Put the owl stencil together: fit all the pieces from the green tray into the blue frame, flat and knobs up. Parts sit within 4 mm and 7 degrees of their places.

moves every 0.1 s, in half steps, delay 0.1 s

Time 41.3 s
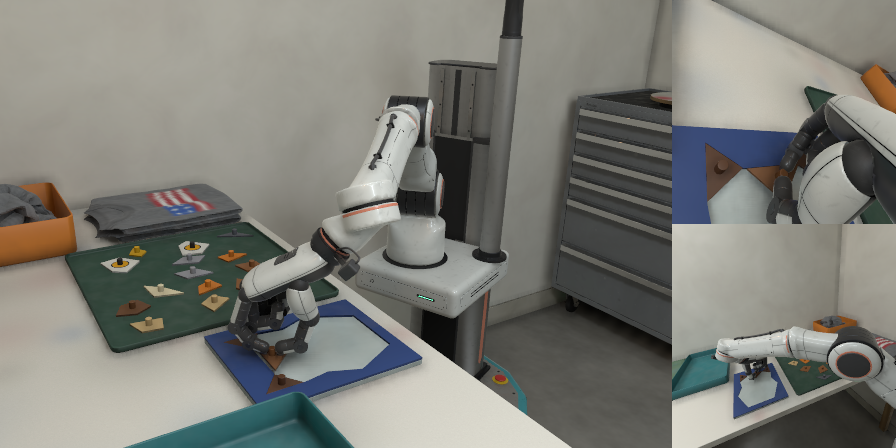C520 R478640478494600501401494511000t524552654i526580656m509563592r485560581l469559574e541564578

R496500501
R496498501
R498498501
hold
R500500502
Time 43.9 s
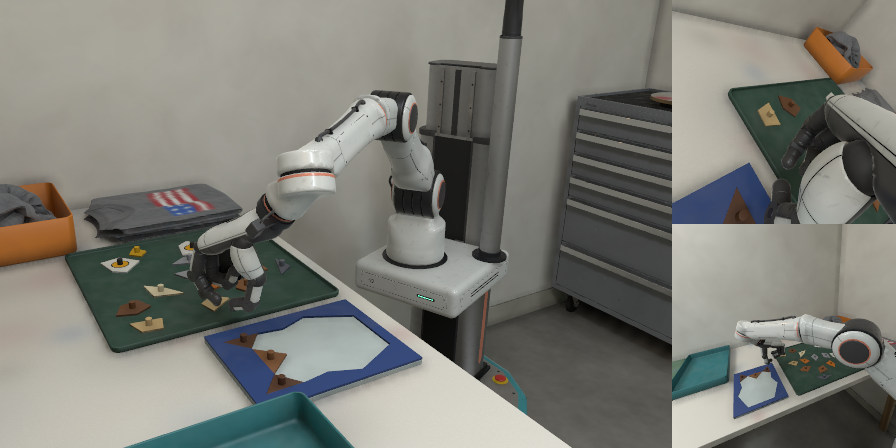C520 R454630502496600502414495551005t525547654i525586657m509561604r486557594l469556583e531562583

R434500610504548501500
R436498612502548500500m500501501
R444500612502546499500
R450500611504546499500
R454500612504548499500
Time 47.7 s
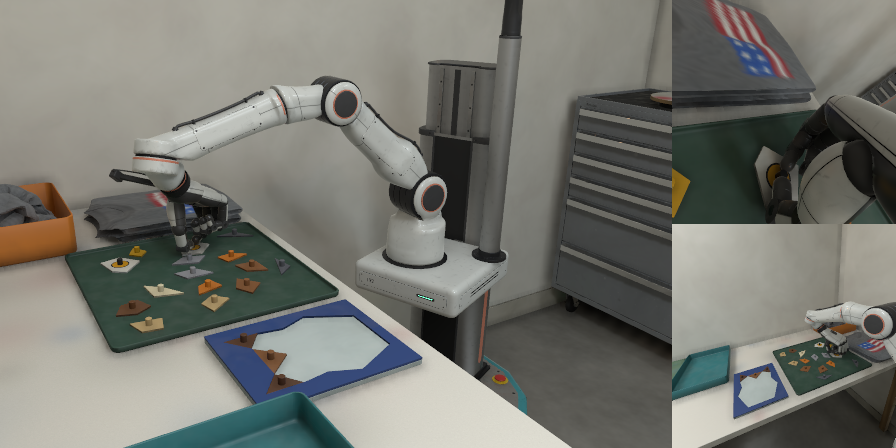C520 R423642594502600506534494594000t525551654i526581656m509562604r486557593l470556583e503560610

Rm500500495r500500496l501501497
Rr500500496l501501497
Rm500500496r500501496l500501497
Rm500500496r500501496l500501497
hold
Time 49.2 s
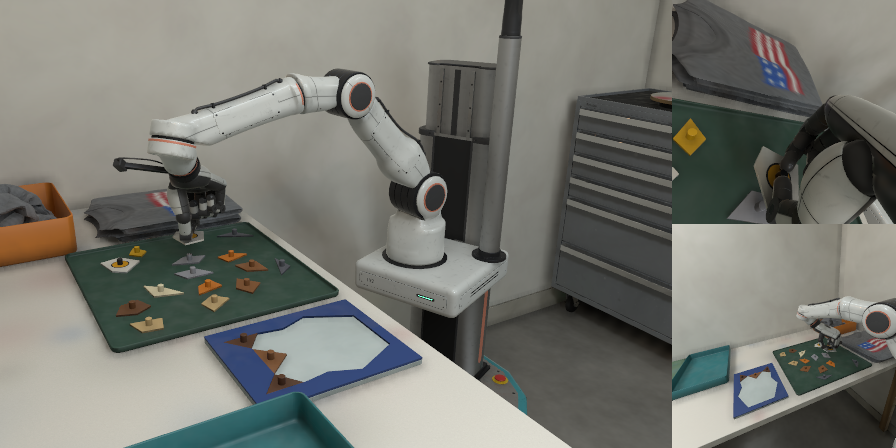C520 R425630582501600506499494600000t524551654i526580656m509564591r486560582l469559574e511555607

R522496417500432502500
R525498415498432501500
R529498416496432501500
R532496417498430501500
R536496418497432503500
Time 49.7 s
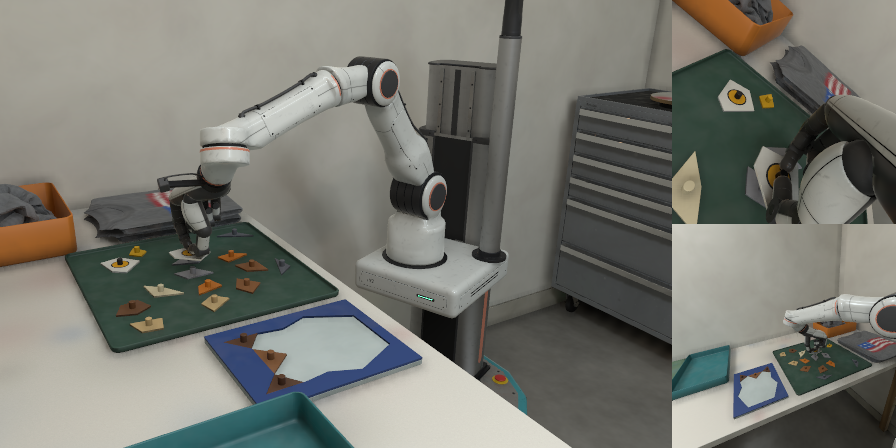C520 R430630559498600506439494579000t524551654i526580656m509564591r486560582l469559574e524548607

R539498417496432501500
R540498421496432501500
R542496422496430501500
R546496421496432501500
R548496421494432499500
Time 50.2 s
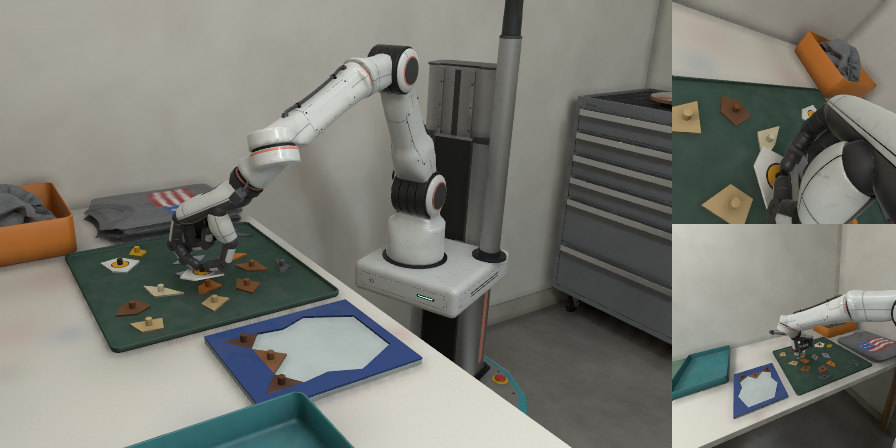C520 R440630536495600504403494525000t524551654i526580656m509564591r486560582l469559574e535542612

R551496424494432499500
R555496427494432501500
R557496427496432501500
R556496429496432499500
R557500436495436497500
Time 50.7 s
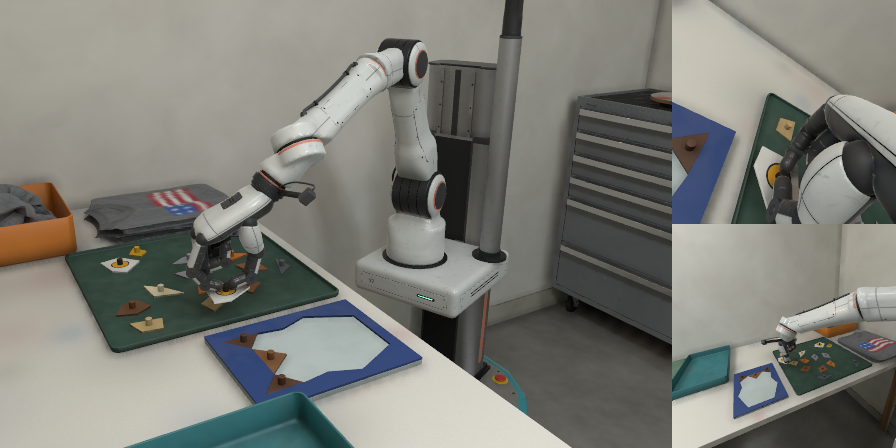C520 R455630514494600500408495461000t524551654i526580656m509564591r486560582l469559574e540539616

R553502441495442497500
R551504444494446499500t501504499
R550508448494448499500
R548512454497452497500
R544512461497458497500
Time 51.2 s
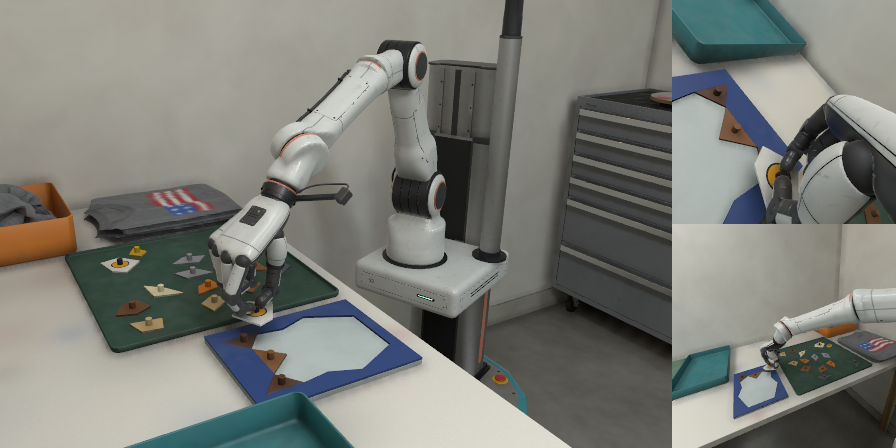C520 R470632497496600498443496418000t525552654i526580656m509564591r486560582l469559574e539540614

R536514470497466497500
R521510480497480497500
R508508492497492497500
hold
hold
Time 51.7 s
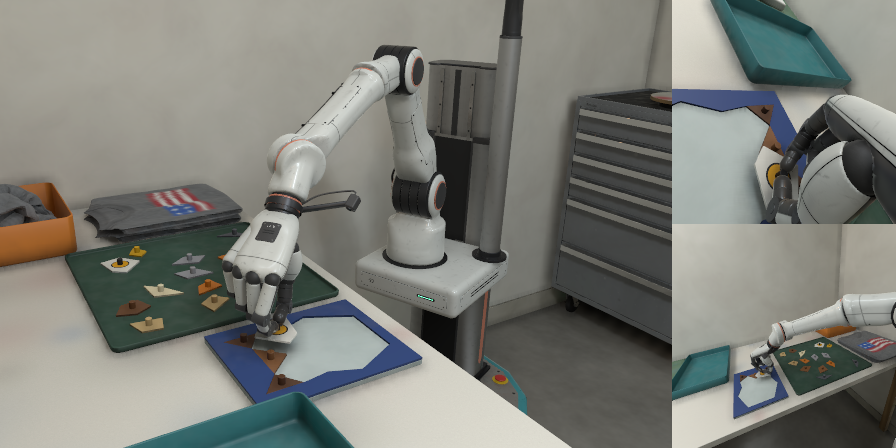C520 R478635489497600496467496406000t525552654i526581656m509564591r486560582l469559574e537542609

R500498502499500498500
hold
hold
hold
hold
hold
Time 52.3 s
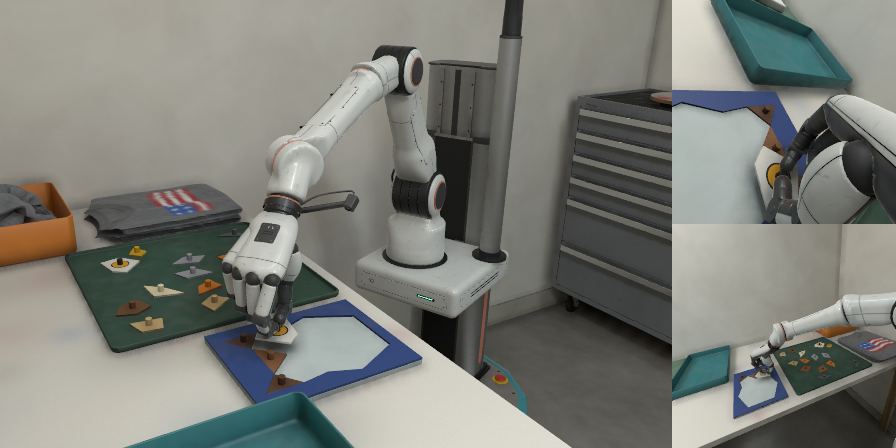C520 R478636489498600496467495406000t525552654i526581656m509564591r486560582l469559574e536542609

R499496504
hold
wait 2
R500506502
R500514502
R500518502
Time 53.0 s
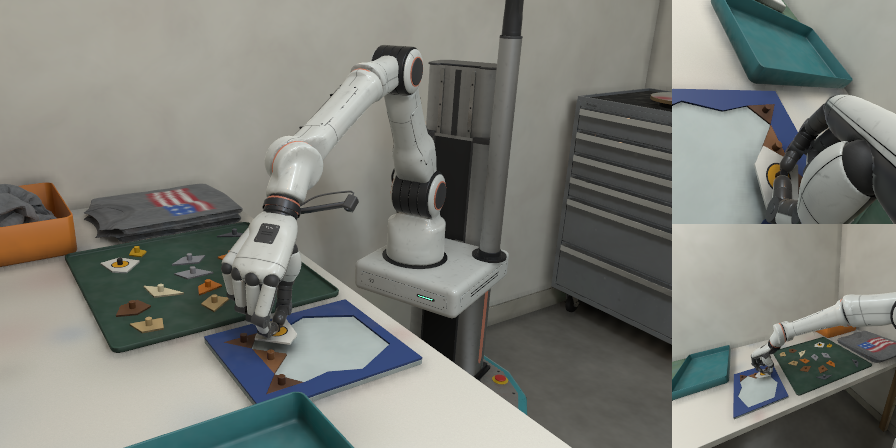C520 R478637489498600496467495406000t525552654i526581656m509564591r486560582l469559574e536542609

R500514502
R500512502
R500508502
R497504503
R493500502
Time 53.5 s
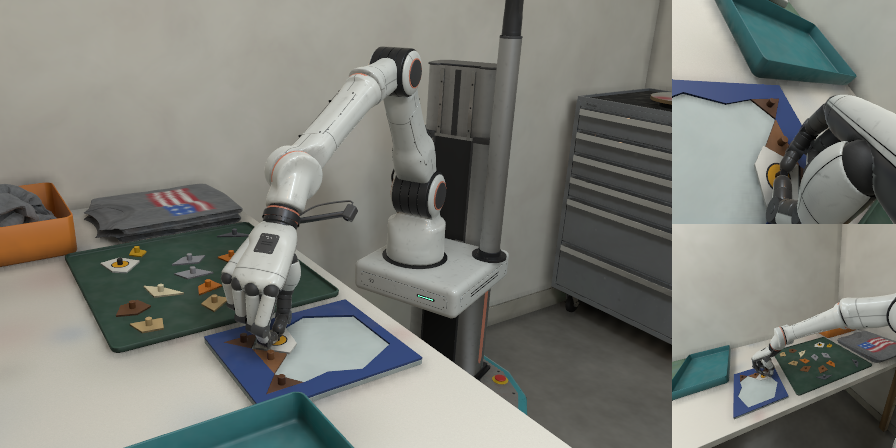C520 R477640489498600496467495406000t525552654i526581656m509564591r486560582l469559574e536543608

R493500502
R496500501
hold
R498498501
hold
hold
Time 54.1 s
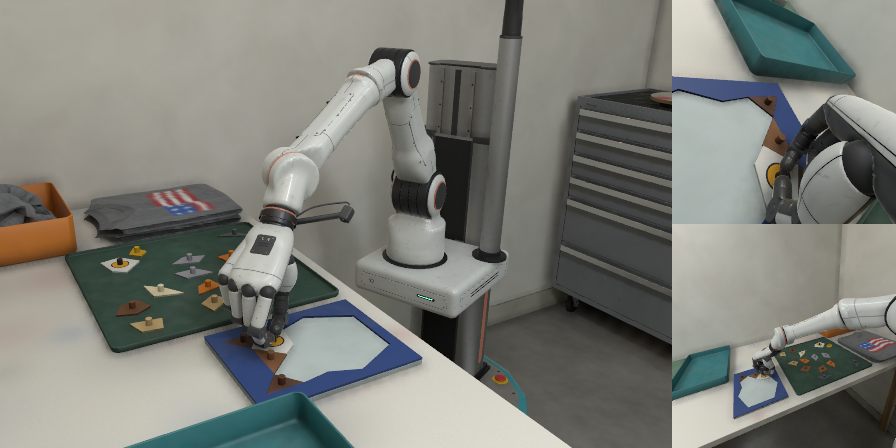C520 R476641489498600496467495406000t525552654i526580656m509564591r486560582l469559574e535543608

R501498502t500503499i500498500
R501496502t500501500i500499500
Rt500499500i500501500
Rt500498500
Ri500502499
R500494502t500497500i499502500
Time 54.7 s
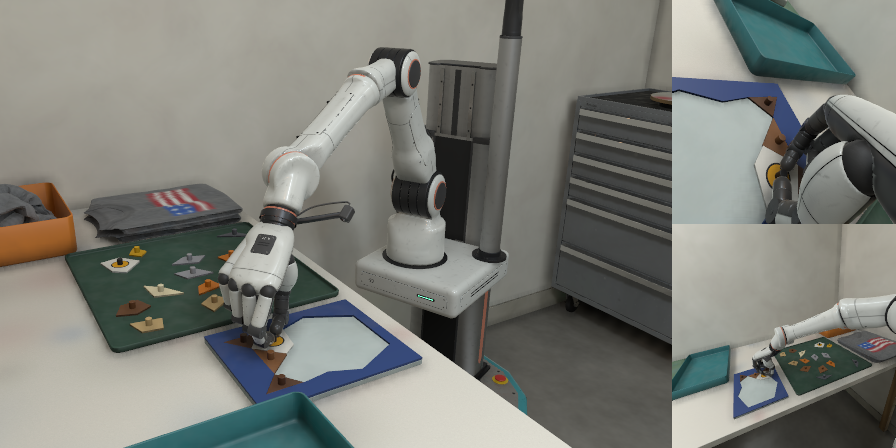C520 R476641489498600496467495406001t525550654i526582657m509564591r486560582l469559574e535543608

R500488502t500497500i499503500
R500482502t500498500i500503500m500499505r500499503l501498503
R497472503500502500500m500499508r500496505l501497504
R490464506500506500500m500498510r500498509l500499503
R472464514500516500500m500500503l501497504
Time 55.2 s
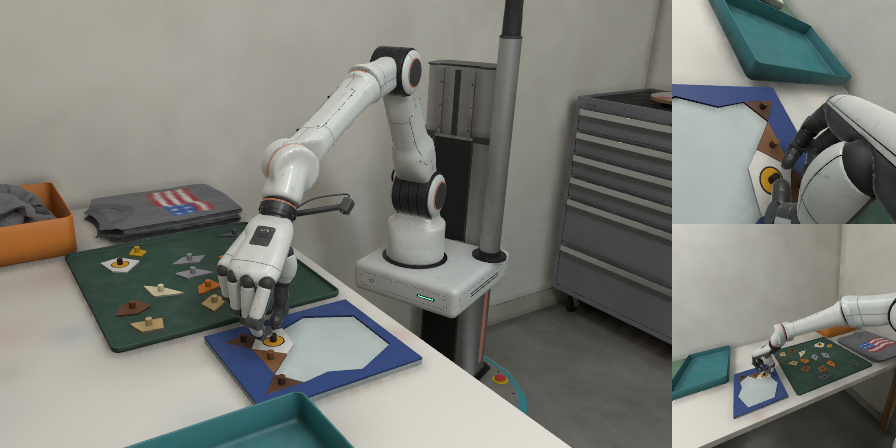C520 R475636490498600495466495406005t524547654i525586656m509562597r486557586l470556577e536543609

R453468526500528500500m500500503r500501505l501498504
R429476538500540500500m500500503r500500503l501498504
R410486548500550500500m500499505r500500502
R399496558500558500500m500500503l500500502
R398498564501562502500m500501502r500500501
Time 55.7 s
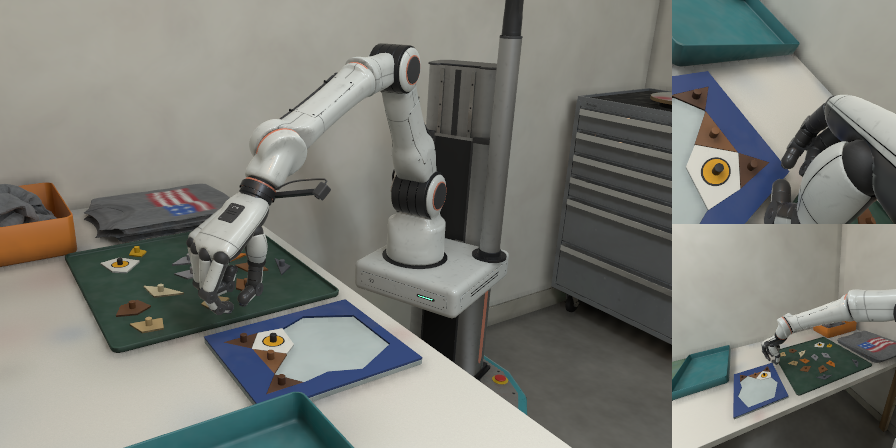C520 R457630499498600496435495424005t524547654i525586656m509561604r486557593l470554582e535542612

R401498567501562502500l500501502
R400498572503562503500
R403500575503560503500
R406500580503562503500l500501501
R409500585503562503500
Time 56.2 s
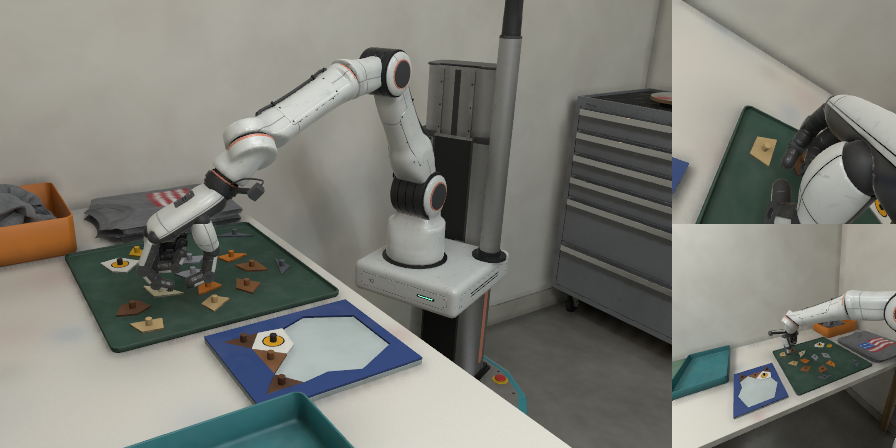C520 R431630518497600498404496473006t524547654i526586656m509562605r486557594l470555584e530544611

R411500587503562503500
R416500591503562503500
R419502596504562501500
R423506597504562501500
R424510601504562501500
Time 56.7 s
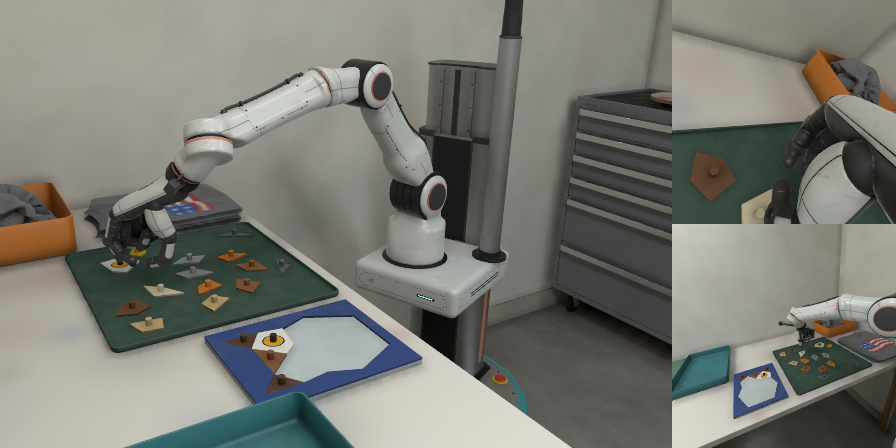C520 R407630543496600500405496531006t524547654i525586656m509562605r486557594l470556585e520550607

R430516600504560501500
R439522596504556501500
R453524581504546501500
R467522560504534499500
R481516536504520499500
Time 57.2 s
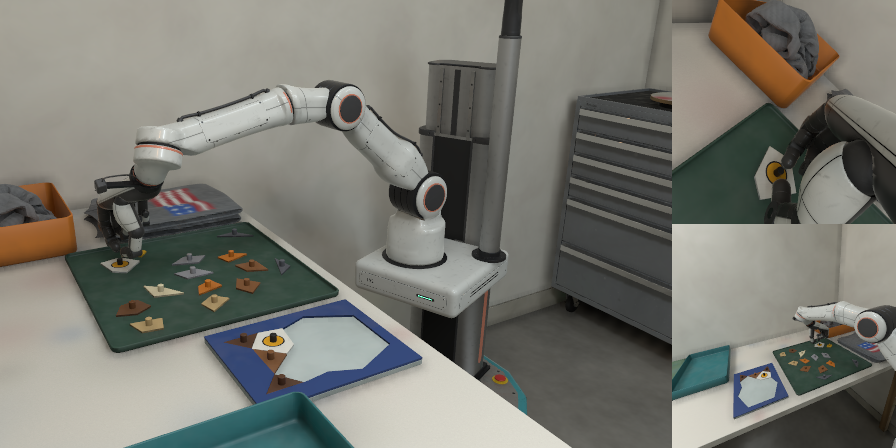C520 R391635568496600503432495573005t524547654i525586656m509562605r486557594l470556585e505561605

R491512518502508500500
R501506506
hold
R502498500502500500500
hold
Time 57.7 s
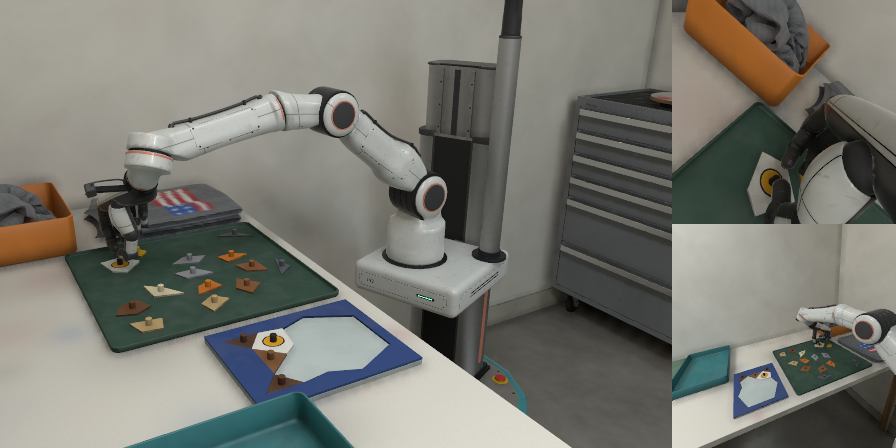C520 R389637571497600504437494577005t525547654i526586656m509562605r486557594l470556585e501565604

hold
hold
hold
R502498500
R502498499
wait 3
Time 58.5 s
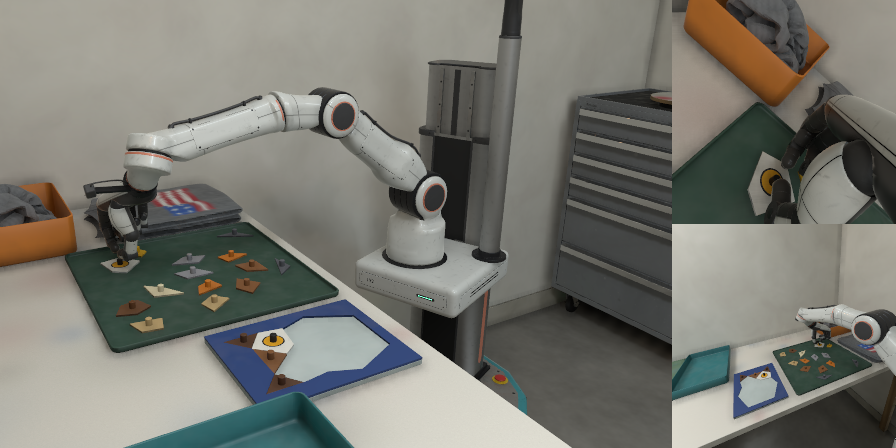C520 R389637571497600505437494577005t525547654i526586656m509562605r486557594l470556585e501565604

R501506502
R503514503
R503516503
R502514500t500503500i500497500
R502512500t500505500i500495500
R502508500
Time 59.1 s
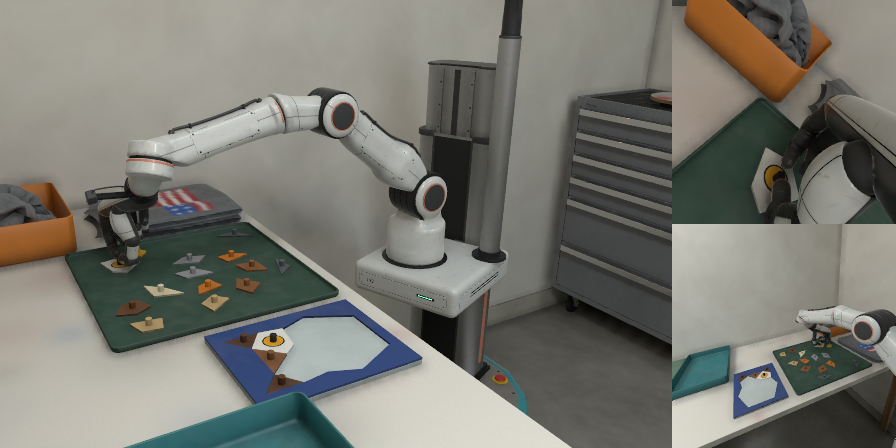C520 R389641571497600505437494577005t525548654i526586656m509562605r486557594l470556585e501565604

Rt500503500i501495500
Rt500498500i500499500
Rt500500499i500498499m500500498r499500498l501500498
Rt500502498i500497498m500499495r500500496l501500496
R502500500t501504498r500500496
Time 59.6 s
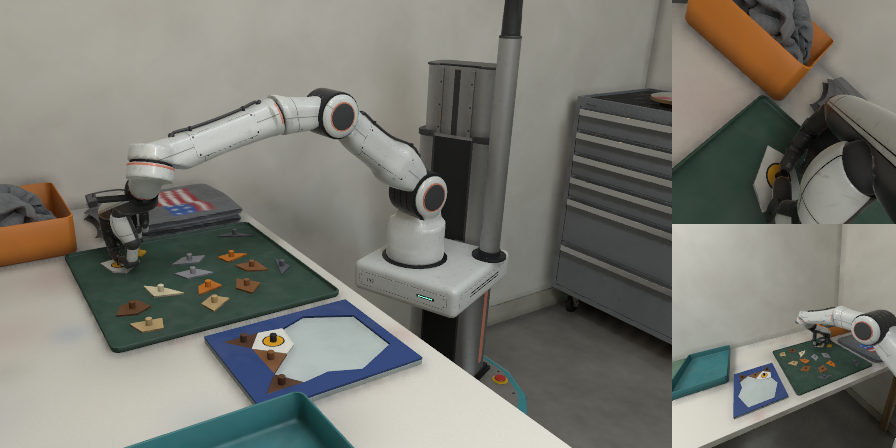C520 R389642571497600505437494577000t524550654i526581657m509562605r486557593l470556584e501565604

Rt500504499m500500495r500500496l501501496
R501500502m500500495r500500496l501501496
Rr500500496
Rm500500496r500501496l500501497
Rm500500496r500501496l500501497
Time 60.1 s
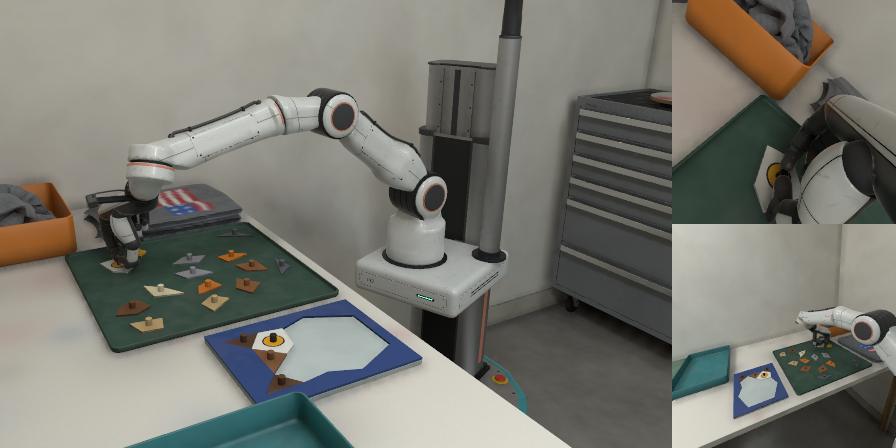C520 R389642571496600505437494577000t524552654i526581656m510562597r486557587l470557578e501565604

R502498500
R502490500m500501497r499502498l500501498
R502480500
R503466497500498500500
R505458489500492500500t501503499i501497499r500502499
